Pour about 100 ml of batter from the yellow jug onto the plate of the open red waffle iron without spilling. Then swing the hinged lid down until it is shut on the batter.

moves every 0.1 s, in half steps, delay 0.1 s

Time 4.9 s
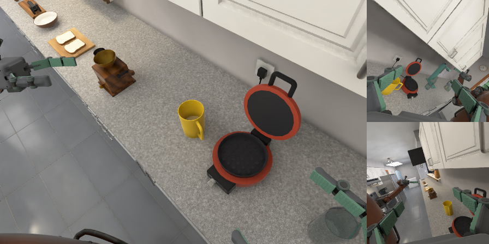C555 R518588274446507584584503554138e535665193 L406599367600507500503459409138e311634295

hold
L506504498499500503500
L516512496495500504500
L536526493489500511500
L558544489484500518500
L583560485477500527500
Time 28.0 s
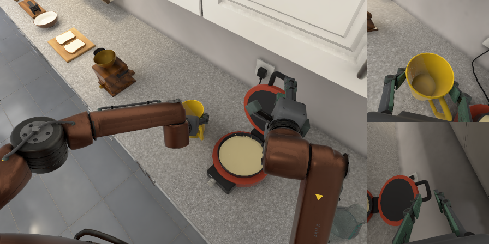C555 R551630360530533590528407525041e531670238 L481696393514566574598500482100e401609317

hold
hold
hold
hold
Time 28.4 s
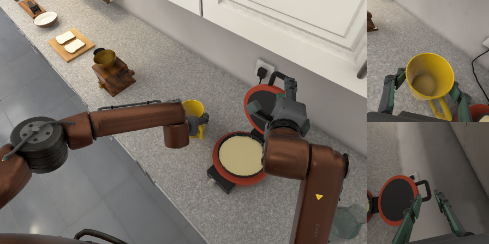C555 R551630360530533590528407525041e531670238 L481696393514566574598500482100e401609317

hold
hold
hold
hold
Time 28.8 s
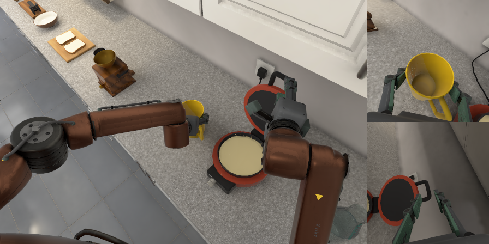C555 R551630360530533590528407525041e531670238 L481696393514566574598500482100e401609317

L500498500
hold
hold
hold
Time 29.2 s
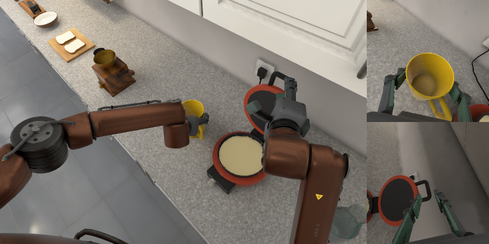C555 R551630360530533590528407525041e531670238 L481696393514566574598500482100e401609317

hold
hold
hold
hold
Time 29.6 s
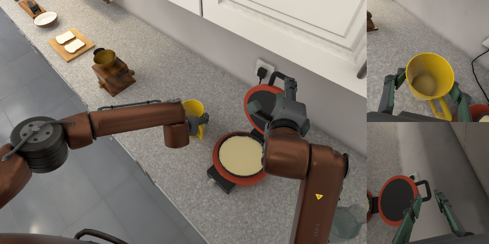C555 R551630360530533590528407525041e531670238 L481696393514566574598500482100e401609317

R500500506500500500496 L499502498500500500538
R504504516500500500493
R509508531
R513514547500500500495 L498500496
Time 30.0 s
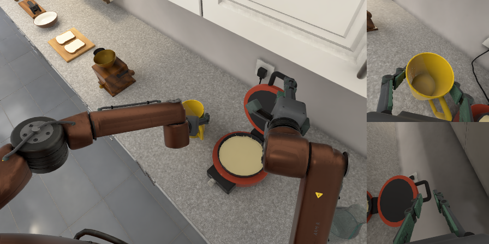C555 R551631362530533589528407525034e531670239 L481696393514566574598500482113e401609317

R516518558 L496492491
R518520564 L495482483
R518520558e498492536 L492462464
R516516548e497494529 L488446446
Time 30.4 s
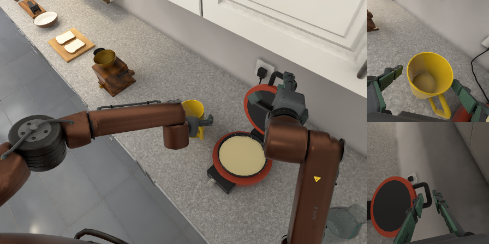C555 R554634371530533590528407525030e532668245 L481694391514566574598500482138e399607319

R510514535e496496521 L487428427
R506508524500500500480e497496514 L484416416
R503504512e499498509 L484416416
R502500506e500498504 L484422422
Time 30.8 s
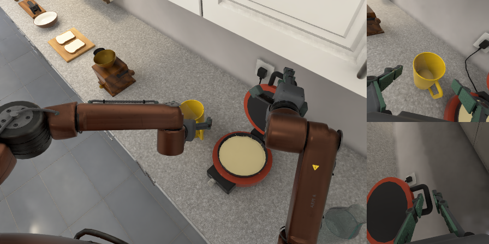C555 R556636376530533589528407525027e531668248 L479682378514566574598500481138e392598323

R501500502e501500502 L488440440
L491456458
L494476476
hold
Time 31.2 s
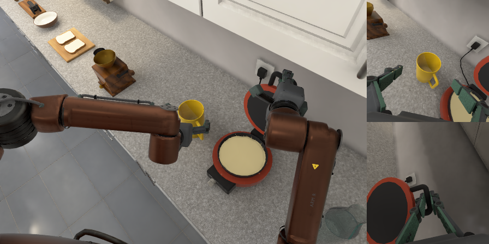C555 R556636376530533589528407525015e531668248 L477673370514566574598500481138e389591325

R501498502499498498494
hold
hold
R500498500499500498500
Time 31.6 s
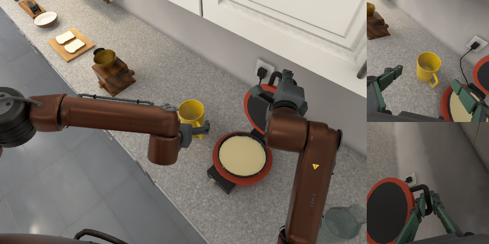C555 R556636377529533590528407525015e531668248 L477673370514566574598500482138e389591325

hold
hold
hold
hold
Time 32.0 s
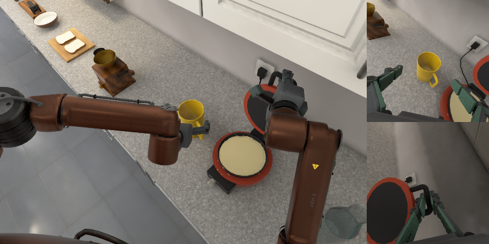C555 R556636377530533590528407525015e531668248 L477673370514566574598500482138e389591325

R491496493496500502500
R480496483495500504500
R458494461490500508500
R434494441486500513500e484508498
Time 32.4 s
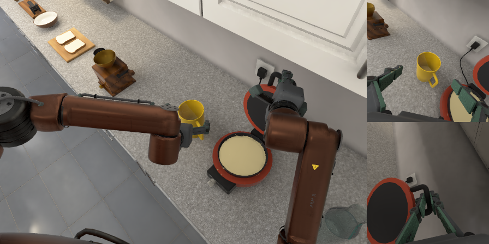C555 R554636375529534589530408526015e531668247 L477673370514566573598500482138e389591325

R412500420479500517500e478510500
R398510408475498523500e474512500
R392524404474498526500e472514496
R392538404473498529500e489510485
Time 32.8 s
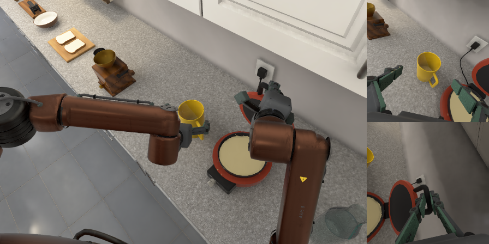C555 R539635361525546585540415534016e526670247 L477673370514566574598500482138e389591325

R393552406473498529504e521498467
R397564409472498527500e554484453
R400578412472498527500e572474444
R406588416473498529500e576470438
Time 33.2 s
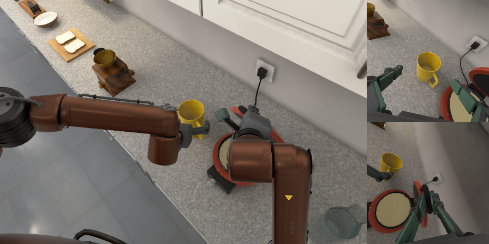C555 R524642348518558579550425544015e528671242 L477673370514566574598500482138e389591325

R413600422473498529500e573466437
R420608428473500529500e553476434
R427618435473500529500
R434626441473500529500
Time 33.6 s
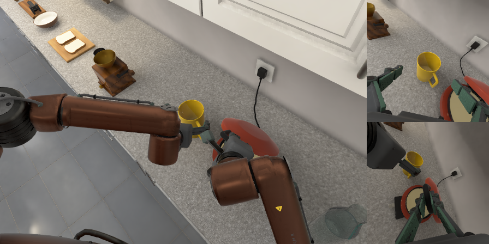C555 R509660335507571570561441554015e540666229 L477673370514566574598500482138e389591325

R444632450473498529500
R454632457474500526500e458526431
R464626467478500525500e458524442
R474616474479500522500e462520451
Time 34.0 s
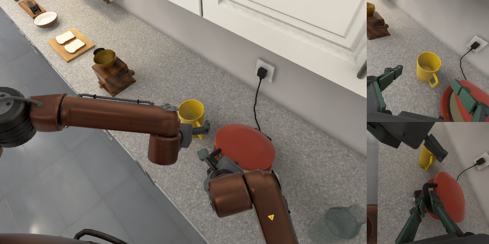C555 R502678328497580561567457560015e536669220 L477673370514566574598500482138e389591325

R482596484484500518500
R489574489487500514500
R492552492491500510500
R496534495494500507500
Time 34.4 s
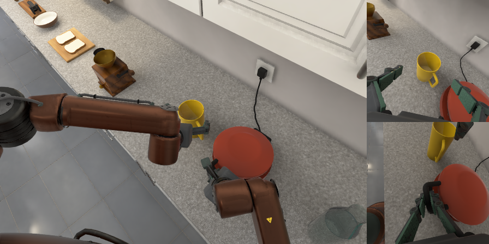C555 R499695326489584553570470564015e531672213 L477673370514566574598500482138e389591325

R498520496
R498508496497502503500
R499502498
R499500498
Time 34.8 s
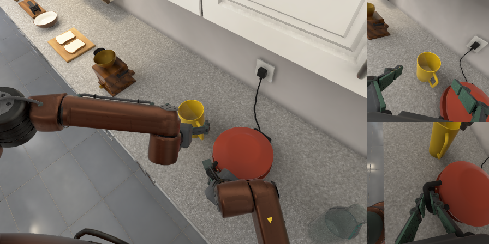C555 R499698326487585551571472565015e530672213 L477673370514566574598500482138e389591325

L499498498
hold
hold
hold
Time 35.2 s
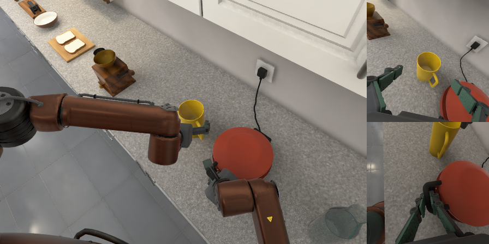C555 R499698326487585551571472565015e530672213 L477673370514566573598500482138e389591325

R499498498
R499502498
R499504498
R499508498
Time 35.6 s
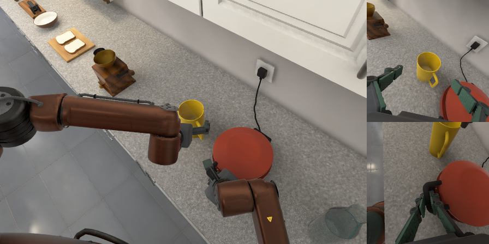C555 R499699325487585551571472564015e530672213 L477673370514566574598500482138e389591325

R499508498
R499508498
R499500498500500500500
hold
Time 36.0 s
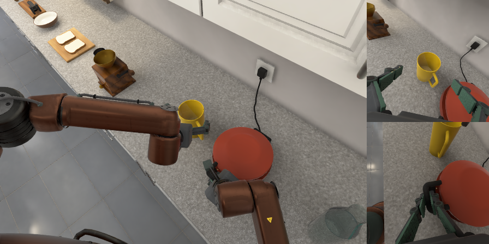C555 R499699325487585551571472564015e530672212 L477673370514566574598500482138e389591325

hold
hold
hold
hold
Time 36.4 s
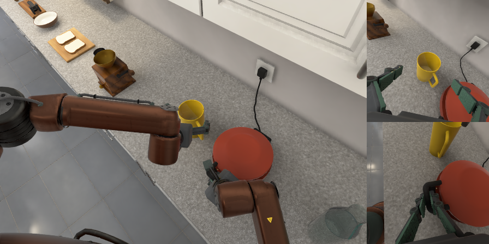C555 R499699325487585551571472564015e530672212 L477673370514566574598500482138e389591325

hold
hold
hold
hold
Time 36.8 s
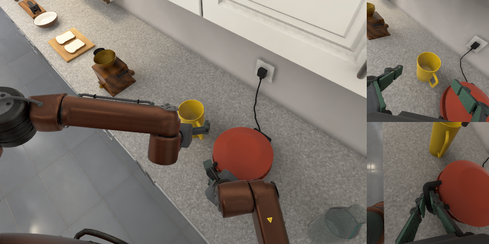C555 R499699325487585551571472564015e530672212 L477673370514566574598500482138e389591325

R500500500500500500519
R499498498
hold
hold
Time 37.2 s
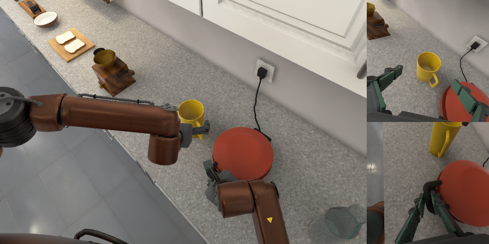C555 R499699325487585551571472565028e530672212 L477673370514566574598500482138e389591325

hold
hold
hold
hold
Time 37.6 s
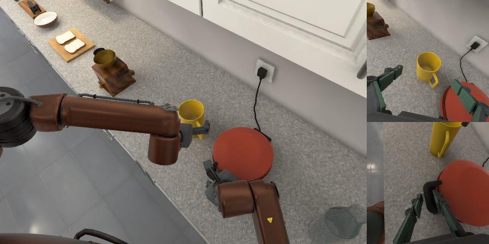C555 R499699325487585551571472565034e530672212 L477673370514566574598500482138e389591325

R499498498
R501490493
R503480486500500500511
R507460475
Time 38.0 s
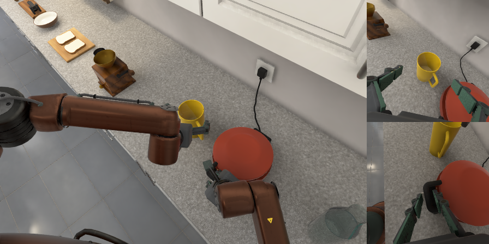C555 R499698325487585551571472564034e530672212 L477673370514566574598500482138e389591325

R510438461500500500526
R513414449e526484485
R513398438
R515394437
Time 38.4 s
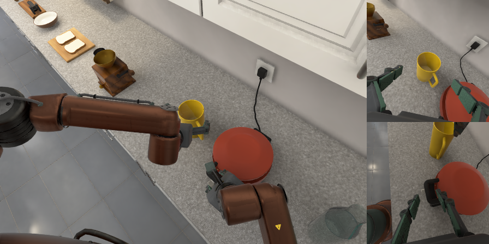C555 R501686317487585551571472564060e534669209 L477673370514566574598500482138e389591325

R514402440
R510422452
R508444466e534478503
R505468481e526482504
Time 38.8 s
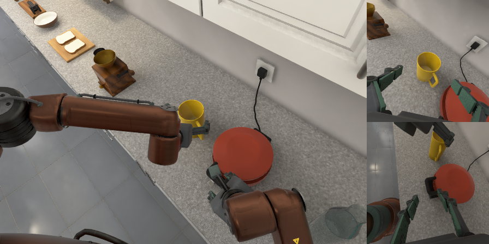C555 R503673309487585551571472564060e540665209 L477673370514566574598500482138e389591325

R502484490e519488503
Re507494501
hold
hold
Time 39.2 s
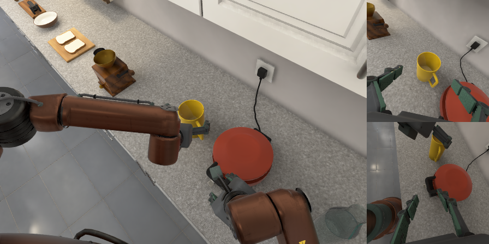C555 R503671308487585551571472564060e542664209 L477673370514566574598500482138e389591325

hold
hold
hold
hold
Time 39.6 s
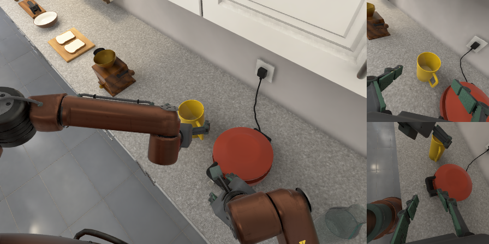C555 R503671308487585551571472565060e542663209 L477673370514566574598500482138e389591325

hold
hold
hold
hold
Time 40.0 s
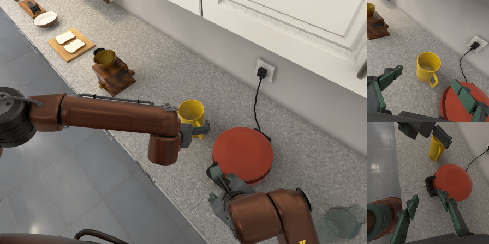C555 R503671308487585551571472565060e542663209 L477673370514566574598500482138e389591325

hold
hold
hold
hold
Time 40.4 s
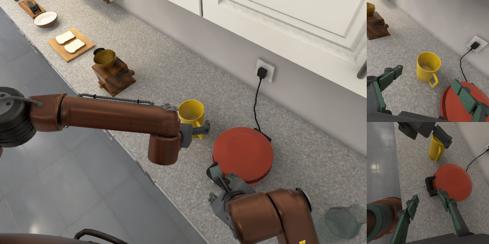C555 R503671308487585551571472565060e542663209 L477673370514566574598500482138e389591325

hold
hold
hold
hold
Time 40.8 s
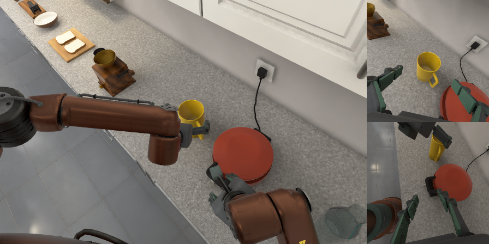C555 R503671308487585551571472565060e542663209 L477673370514566574598500482138e389591325

done
